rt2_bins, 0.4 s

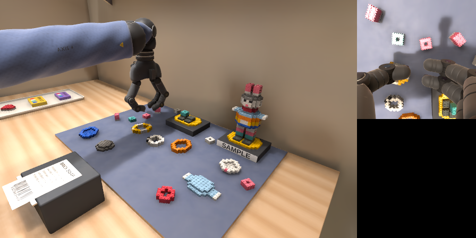R 855 -91 62, 0 -1 -100, 99 -15 0, 19, tips 0 -21 158, 15 20 160, -15 20 160. Base. Camera 417 -638 356, 67 60 -43, 68 -74 2

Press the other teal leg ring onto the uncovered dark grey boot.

0 104 157 115 127 127 115 222 128 128 128 128 128 128 128 128 128 128 128 128
